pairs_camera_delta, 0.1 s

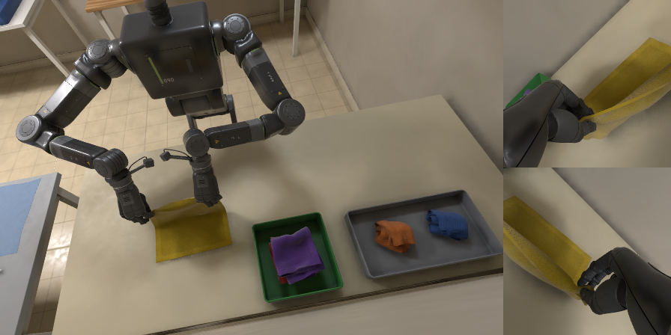R -358 156 870, 8 43 90, 28 86 -44, 0, tips 13 44 122, 23 57 126, 4 59 126, -13 50 122, -27 52 109. L -149 106 852, 10 43 90, -7 -90 44, 0, tips 15 -42 125, 22 -53 126, 2 -49 125, -12 -47 122, -28 -49 109. Base. Camera 910, -10 -49 -87

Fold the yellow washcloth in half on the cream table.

R: position x=+0 y=-2 z=+8 rotation rx=+0.1 ry=+0.0 rz=+0.0 thumb thumb_x=+5 thumb_y=+25 thumb_z=-13 index index_x=-3 index_y=-17 index_z=-8 middle middle_x=+0 middle_y=-12 middle_z=-6 ring ring_x=+0 ring_y=+0 ring_z=+0 little little_x=+0 little_y=+0 little_z=+0 | L: position x=-1 y=-2 z=+9 rotation rx=+0.1 ry=+0.0 rz=+0.0 thumb thumb_x=+4 thumb_y=-35 thumb_z=-18 index index_x=-3 index_y=+22 index_z=-10 middle middle_x=+2 middle_y=+10 middle_z=-5 little little_x=+0 little_y=+0 little_z=+0 | base forward=+0 left=+0 turn_left=+0.0
